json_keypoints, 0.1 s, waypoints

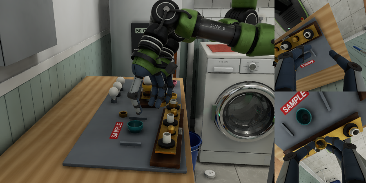R 408 76 126, 0 -1 -100, -46 -89 0, 24, tips 0 -21 145, 12 20 146, -12 20 146. L 437 285 191, 0 0 -100, 57 82 0, 46, tips 0 32 145, 12 -31 146, -12 -31 146. Base. Camera 373 971 470, 12 -94 -33, -99 -13 -1
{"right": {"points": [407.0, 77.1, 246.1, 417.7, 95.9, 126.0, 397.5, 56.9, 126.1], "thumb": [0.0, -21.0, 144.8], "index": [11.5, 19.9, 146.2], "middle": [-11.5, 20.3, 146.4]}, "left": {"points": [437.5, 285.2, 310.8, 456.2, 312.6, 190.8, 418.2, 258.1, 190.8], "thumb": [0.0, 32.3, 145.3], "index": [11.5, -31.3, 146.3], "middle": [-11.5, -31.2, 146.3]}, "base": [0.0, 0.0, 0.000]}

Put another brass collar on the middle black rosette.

{"right": {"points": [378.6, 103.0, 246.1, 385.9, 116.2, 126.1, 372.1, 89.8, 126.0], "thumb": [0.0, -11.8, 142.0], "index": [11.5, 13.5, 144.2], "middle": [-11.5, 11.8, 144.4]}, "left": {"points": [436.6, 285.1, 311.1, 455.7, 312.9, 191.2, 418.0, 257.2, 191.1], "thumb": [0.0, 33.2, 145.5], "index": [11.5, -31.5, 146.2], "middle": [-11.5, -31.4, 146.2]}, "base": [-0.1, -0.2, 0.000]}
